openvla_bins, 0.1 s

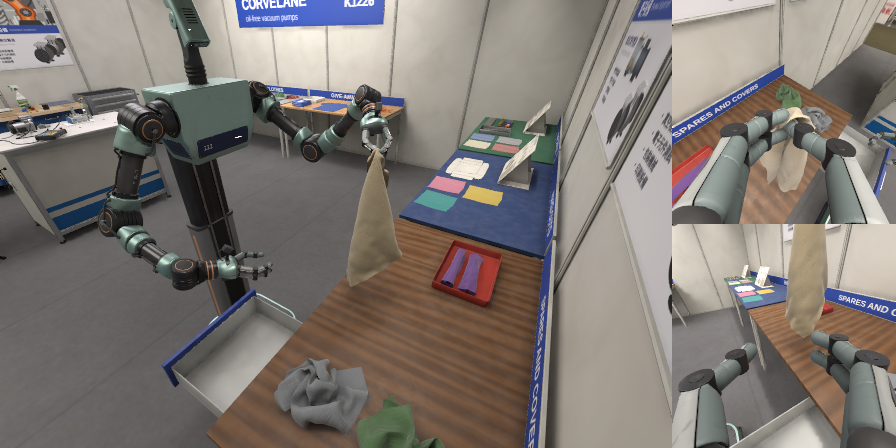R -239 123 991, 86 -10 51, 49 47 -74, 59, tips 0 -39 146, 12 37 147, -12 38 146. L 136 -223 928, 11 90 -43, -99 7 -11, 0, tips 0 7 145, 12 -2 146, -12 -2 145. Base. Camera 1716, -2 -84 -55

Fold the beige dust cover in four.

128 128 128 128 128 128 120 128 128 128 128 128 128 128 128 128 130 127 130 123 133 131 0 128 128 128 128 128 128 128 128 128 128 128 128
